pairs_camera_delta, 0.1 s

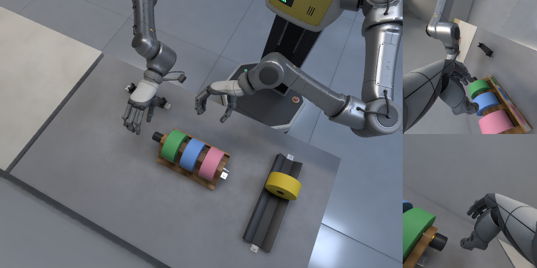R -198 -33 873, -19 79 58, -41 47 -78, 63, tips 12 11 134, 25 90 135, 6 90 135, -12 91 131. L 38 -67 837, -28 76 58, 89 44 -15, 56, tips 13 -15 134, 25 -87 136, 6 -87 135, -12 -88 131. Base. Camera 1734, 1 -38 -92

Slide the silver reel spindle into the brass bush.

R: position x=+0 y=-17 z=-21 rotation rx=+2.2 ry=-2.7 rz=+1.1 grip=+1 thumb thumb_x=+0 thumb_y=+0 thumb_z=+0 index index_x=+0 index_y=+0 index_z=+0 middle middle_x=+0 middle_y=+0 middle_z=+0 ring ring_x=+0 ring_y=+0 ring_z=+0 | L: position x=+0 y=+0 z=+0 grip=-1 thumb thumb_x=+0 thumb_y=+0 thumb_z=+0 index index_x=+0 index_y=+0 index_z=+0 middle middle_x=+0 middle_y=-1 middle_z=+0 ring ring_x=+0 ring_y=+0 ring_z=+0 | base forward=+0 left=+0 turn_left=+0.0
